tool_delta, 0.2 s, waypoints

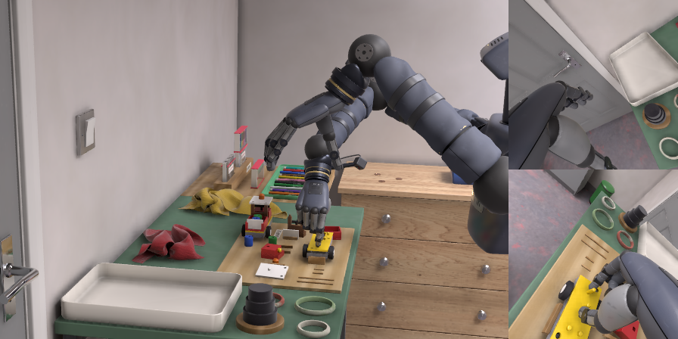R 165 639 1917, 1 100 0, -17 0 -99, 16, tips 15 24 125, 15 66 126, 7 44 65, -10 41 59, -22 41 53. L 96 350 1472, 0 100 0, 100 0 -6, 96, tips 15 12 123, 21 -106 124, 4 -106 125, -13 -107 122, -28 -104 102. Camera 1550, 0 24 97, 100 -2 0

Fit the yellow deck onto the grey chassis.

R500500504500500500485t501508498i501492498m500500500r500500500l500499501 L500500500
